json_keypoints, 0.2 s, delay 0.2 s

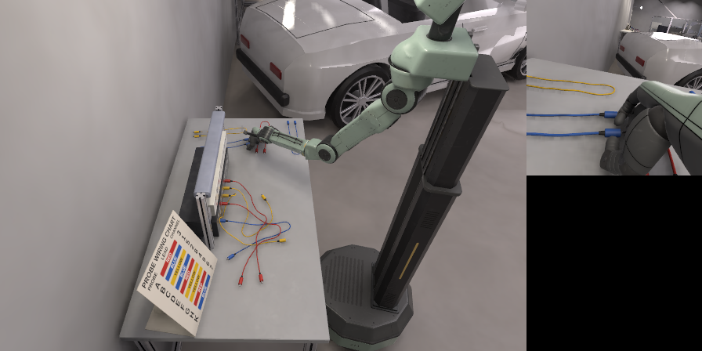R 726 -354 820, 48 -4 -88, 11 -99 10, 12, tips 23 35 128, 23 79 131, 8 53 89, -13 49 80. Base. Camera 274 1068 1977, 19 -71 -68, -97 -24 -1
{"arm": {"points": [669.1, -349.0, 925.6, 724.5, -338.0, 818.6, 727.9, -369.3, 821.8], "thumb": [22.6, 34.8, 128.0], "index": [23.1, 78.6, 130.9], "middle": [8.2, 52.5, 89.0], "ring": [-13.4, 48.8, 79.7]}, "base": [0.0, 0.0, 0.000]}

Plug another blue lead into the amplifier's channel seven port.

{"arm": {"points": [669.0, -348.8, 923.4, 724.5, -340.3, 816.5, 727.4, -366.9, 819.3], "thumb": [22.6, 38.9, 129.0], "index": [24.1, 73.6, 130.9], "middle": [8.2, 52.6, 89.2], "ring": [-13.4, 48.8, 79.1]}}
